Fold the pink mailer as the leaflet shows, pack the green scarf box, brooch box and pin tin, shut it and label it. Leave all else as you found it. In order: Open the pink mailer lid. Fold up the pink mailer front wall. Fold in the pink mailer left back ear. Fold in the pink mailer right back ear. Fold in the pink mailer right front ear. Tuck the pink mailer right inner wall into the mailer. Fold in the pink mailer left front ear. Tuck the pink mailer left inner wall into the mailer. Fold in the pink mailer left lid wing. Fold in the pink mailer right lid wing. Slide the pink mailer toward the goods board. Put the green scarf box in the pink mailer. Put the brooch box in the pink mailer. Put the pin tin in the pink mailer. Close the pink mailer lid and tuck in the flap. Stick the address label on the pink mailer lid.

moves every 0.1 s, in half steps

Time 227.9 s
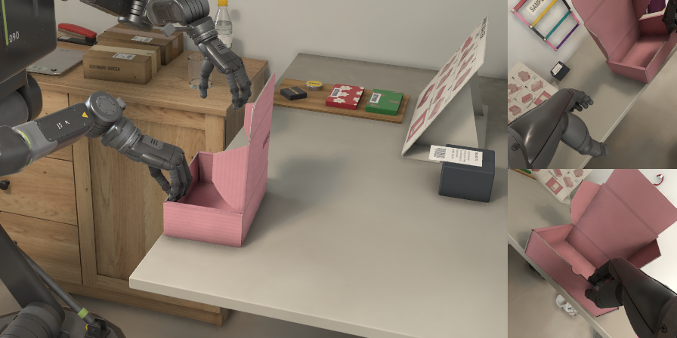C527 R471694600521598500598479497000t516542624i523555626m505553624r488550622l472550609e392646535 L492677685500600500419500558084t515503624i521404626m504404625r487404622l472403606e435650765

Rt500524489m500496498r501495497 B545547500
B545546500
B544545500
B541543499
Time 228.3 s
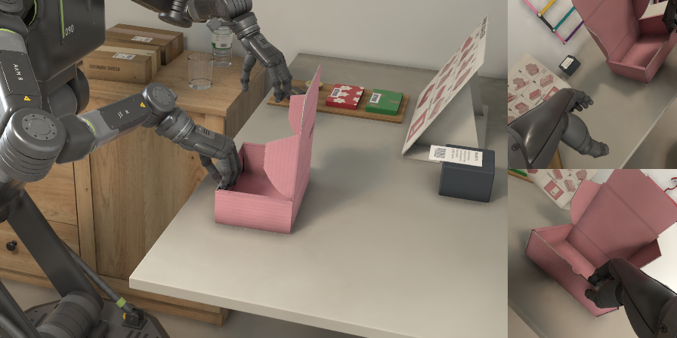C527 R493694612521598500598479497000t516542624i523555626m505553624r488550621l472550609e416646549 L514678697500600500419500559084t515503624i521404626m504404625r487404622l472403606e460650779

B536538500
B528529500
B521522500
B512512499
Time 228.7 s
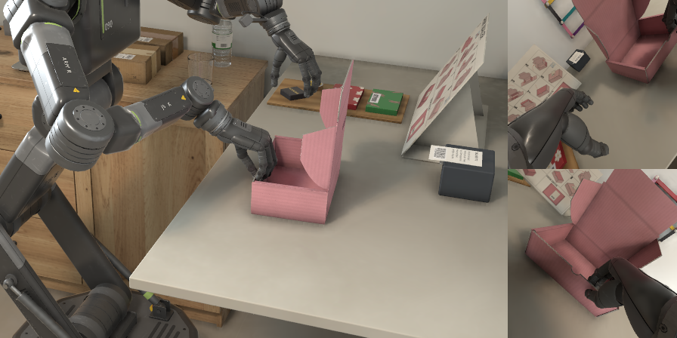C527 R512694623520598499598480497000t516542624i523555626m505553624r488550621l472550609e431646557 L533678708500600500419500559084t515503624i521404626m504404625r487404622l472403606e476650788

R493498495
hold
hold
hold
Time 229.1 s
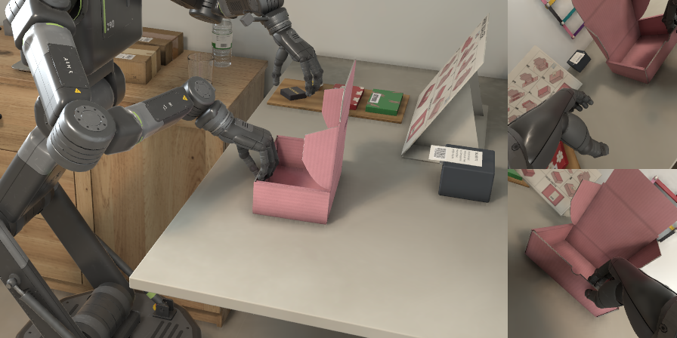C527 R512694622521598500598479496000t516542624i523555626m505553624r488550621l472550609e432646558 L533677707500600500419500559084t515503624i521404626m504404625r487404622l472403606e477650788

hold
hold
hold
hold
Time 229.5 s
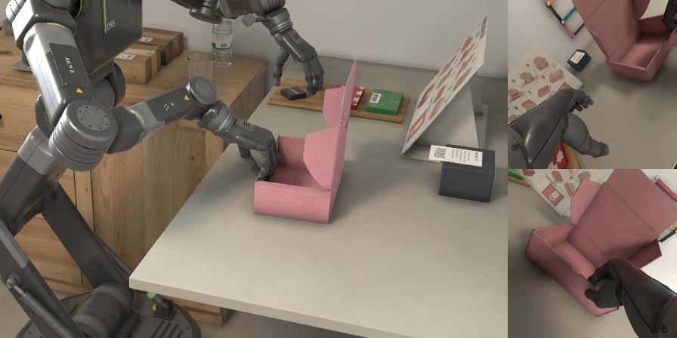C527 R513694623521598500598479496000t516542624i523555626m505553624r488550621l472550609e433646558 L534678708500600500419500559084t515503624i521404626m504404625r487404622l472403606e477650788

hold
Rt500513495i498490496m500498499r500497499 L522498515500496500500t500505500i500495500m500495500r500495500l500496498
Rt500501500i500499500m500499500r500499500 L550500535500492500500t500507500m500493500r500493500l500495498
Rt500499500i500501500m500501500r500501500l500501500 L576502552500488500500i500495500
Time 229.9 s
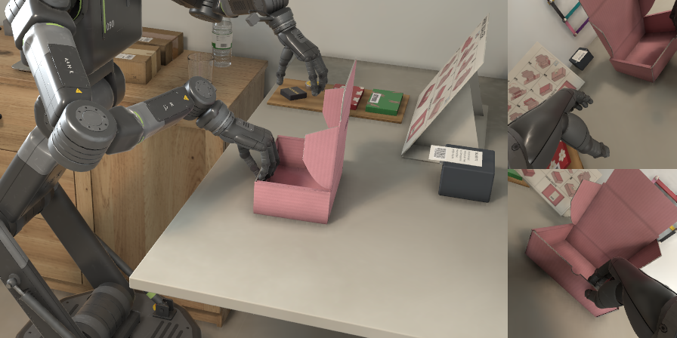C527 R513694622521598500598479496000t516541624i523555626m505553624r488550622l472550609e433646558 L538678711500600500418500557092t515507624i521400626m504400625r487399622l472400605e477649789

R500496500t500499500i500502500m500502500r500502500l500502500 L585504559500488500500i500498500
R499478499t500499500i500502500m500503500r500503500l500503500 L587504562501488499500
R497458494t500498500i500503500m500503500r500503500l500504500 L589502563501486499500
R493444477500498503500t499492499i500508499m500508500r500508499l500508500 L590500562500486497500
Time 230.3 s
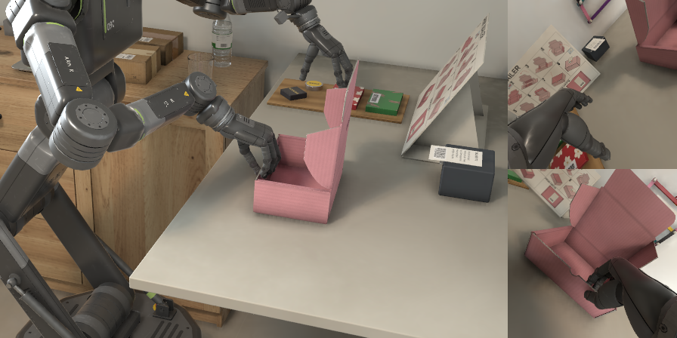C527 R513691622521598500598479496004t516538625i523558626m505556624r488553622l472553609e433644558 L555679723500600500413499550096t515509624i521398625m504397625r487397622l473400604e480648788

R487446455500494506500t499486499i499512499m500514500r500514500l500516500 L589502560499486499500
R483458430500490508500t499482500i499515500m500518501r500518500l500520501 L586502560500488500500
R476474414499488511500t499481500i499516500m500519501r500519501l501517501 L587502559501488499500
R476482404499486511500t500482500i499517500m500519501r500520500l500520500 L587500559501486499500
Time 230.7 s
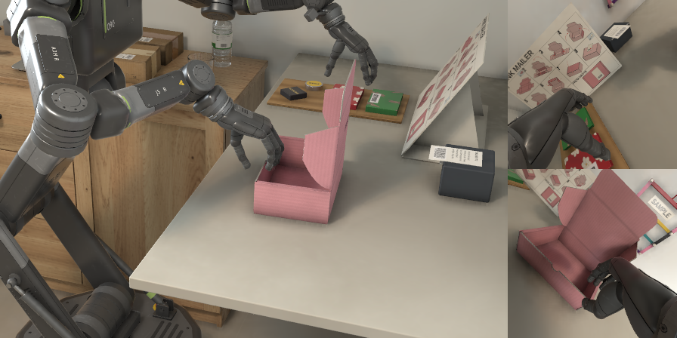C527 R510683611516599500599484502038t515521624i522574626m505574625r488571622l472573610e425635550 L573679735499600500409499542096t515509624i521398625m504397625r487397622l473400604e485647784

R474484402499486511500t500482500i499517499m500518500r500516501l500517499e428438465 L589502560501486499500
R474486402499486511500t500484500i499515500m500515500r500517500l500515498e432442472 L589502563501486499500
R474486402499488511500m500508500r500512500l501508498e436448479 L589506563500486497500
R474486402499488511500l500505498 L580522557500488497500
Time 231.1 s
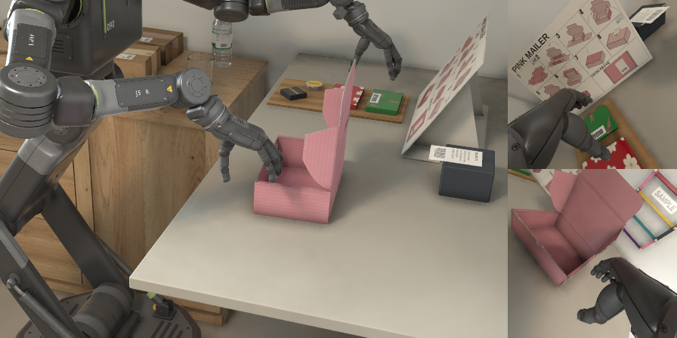C527 R505680592508600500599492511077t515501624i521593626m504594626r488592622l472593608e412624545 L590681747499600500406499533096t515509624i521398625m504397625r487397622l473400604e494644776

R474484405499488511500l500503499 L570538548501490499500
R478486415498488510500 L542556529
R481488431500490508500 L518558511503496497500
R487490458 L503542503
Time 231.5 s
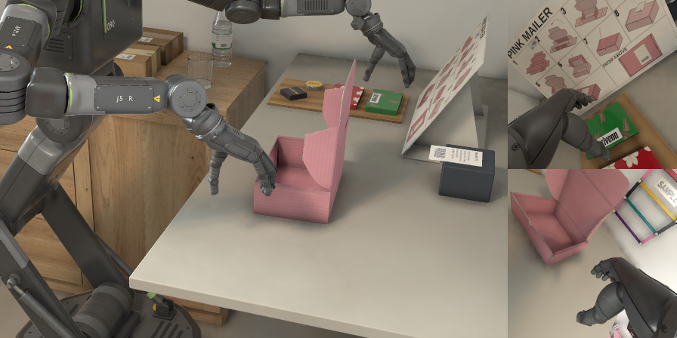C527 R501678575501600500598499519079t515499624i521594626m504594626r488595622l472595607e403618543 L600690754499600500404499529096t515509624i521398625m504397625r487397622l473400604e500643767

R491494484500496503500
L499500501
L497498500
hold
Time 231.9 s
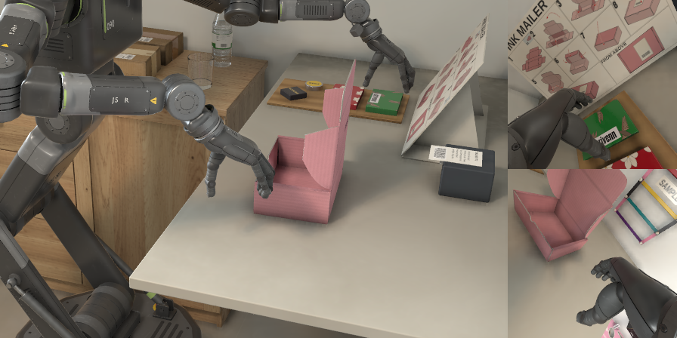C527 R500677573500600500598500521079t515499624i521594626m504594626r488595622l472595607e402618543 L600693754500600501404500528096t515509624i521398625m504397625r487397622l473400604e500644766

hold
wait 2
R497498503 L497496503
hold
hold
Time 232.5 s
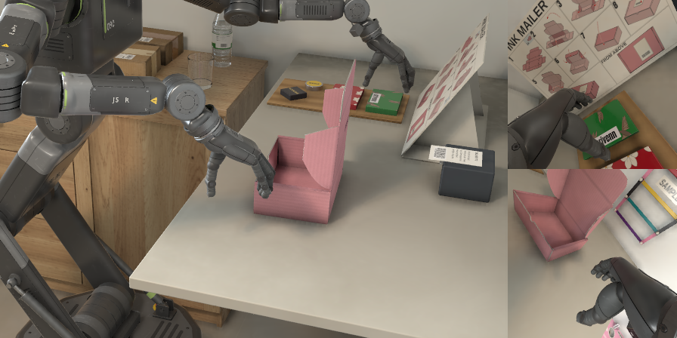C527 R500677573500600500598500520079t515499624i521594626m504594626r488595622l472595607e403618543 L600692754500600501404500528096t515509624i521398625m504397625r487397622l473400604e500644766

hold
L499512501t500499500m500501500
L500528503
L500540503
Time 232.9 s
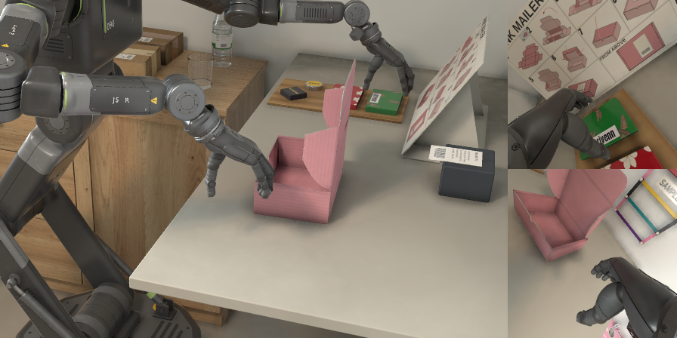C527 R500677573500600500598500520079t515499624i521594626m504594626r488595622l472595607e403618543 L600696754500600501404500528096t515508624i521398625m504398625r487397622l473400604e500644765

L500538503
L499536501
L497530500
R497498500 L499518501
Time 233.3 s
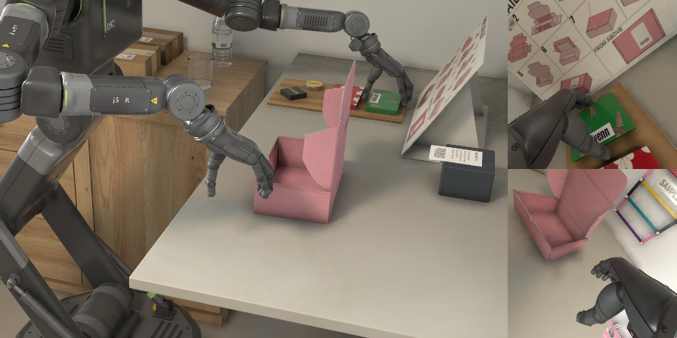C527 R500677573500600500598500521079t515499624i521594626m504594626r488595622l472595607e403618543 L600703755500600500404500528096t515508624i521398625m504398625r487397622l473400604e501646763

hold
hold
L497496500
hold
hold
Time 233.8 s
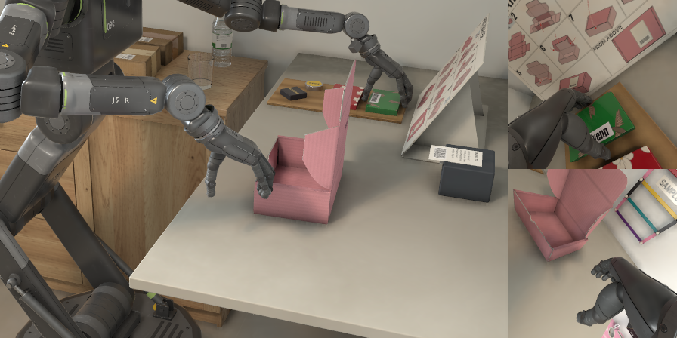C527 R500677573500600500598500520079t515499624i521594626m504594626r488595622l472595607e402618543 L600704755500600501404500528096t515508624i521398625m504398625r487397622l473399604e501646762

hold
Lt500493500i500503500m500505500r500505500l500504502
hold
Lt500494500i500504500m500505500l500504502
Lt500499500i500504500m500505500r500505500l500504502
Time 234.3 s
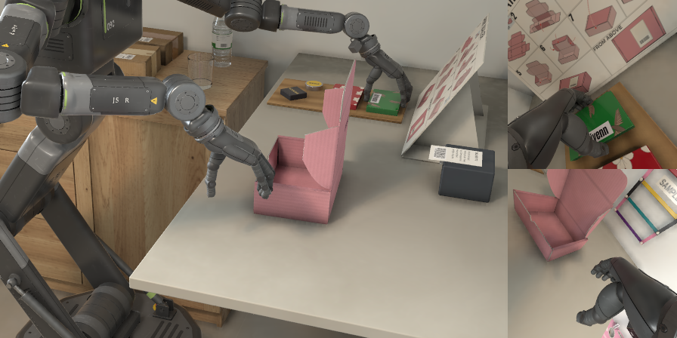C527 R500677573500600500598500521079t515499624i521594626m504594626r488595622l472595607e403618543 L600704755500600501404500528084t515502624i521402626m504403625r487402622l473404606e501646762

Li500504500m500505500r500505500l500504502
Li500504499m500501500l500504502
Li500504499m500499500r500505500l500504502
Li500505500r500505500l500504501
